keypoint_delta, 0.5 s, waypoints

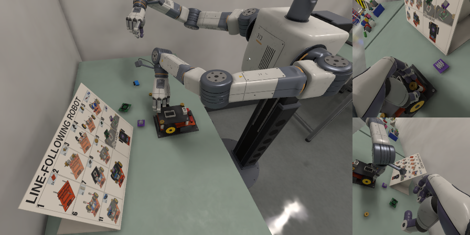R -164 370 857, -4 94 -34, -12 -34 -93, 27, tips 17 18 106, 16 76 107, 6 44 74, -10 40 66, -22 39 59. L -62 571 596, -1 100 0, 1 0 100, 25, tips 15 -26 124, 24 -67 125, 6 -67 125, -10 -41 66, -21 -39 59. Base. Camera 657, 3 73 68, 100 -4 0

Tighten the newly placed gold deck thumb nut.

R501500499t500500500m500500500r500500500l501500500 L501499499500501492501501508t500496500i500505500m500504500r500500499l500500500 B500500500
